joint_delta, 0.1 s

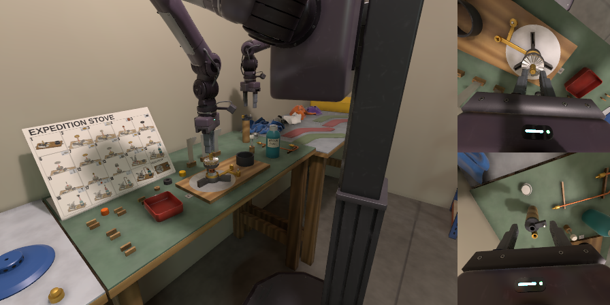R joints 113 66 -127 83 -75 11 36, 483 -465 207, 0 0 -100, -94 34 0, 62. L joints 114 9 -134 115 -45 6 -156, 376 51 145, 0 0 -100, -26 97 0, 22. Torso joints 838. Base. Camera -113 674 434, 51 -78 -36, -84 -54 -4

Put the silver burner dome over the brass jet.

R479500488485534500405490 L535578481539490506518500 B500500500
